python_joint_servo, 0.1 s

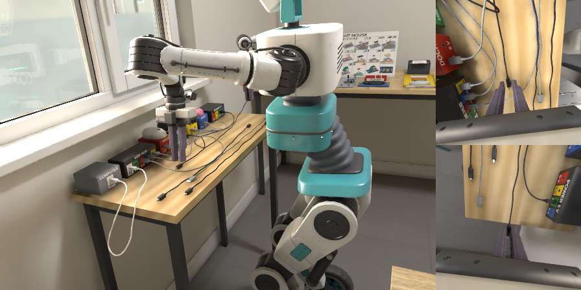R joints 84 86 -81 112 -95 97 -60, 369 -463 83, 0 -12 -99, 100 -7 1, 10. L joints 106 33 -115 110 95 -77 159, 416 158 35, 1 12 -99, -100 8 0, 19. Torso joints 298. Base. Camera -148 1071 471, 39 -85 -36, -92 -38 -9
right.servo_j([1.471, 1.496, -1.408, 1.963, -1.662, 1.689, -1.041])
right.gripper.move(0.010)
left.servo_j([1.848, 0.570, -2.002, 1.920, 1.662, -1.349, 2.780])
left.gripper.move(0.019)
torso.move(0.298)
base.move(0.000, 0.000, 0.000)

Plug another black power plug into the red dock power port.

right.servo_j([1.470, 1.496, -1.408, 1.962, -1.663, 1.688, -1.042])
right.gripper.move(0.000)
left.servo_j([1.818, 0.564, -2.016, 1.917, 1.629, -1.324, 2.792])
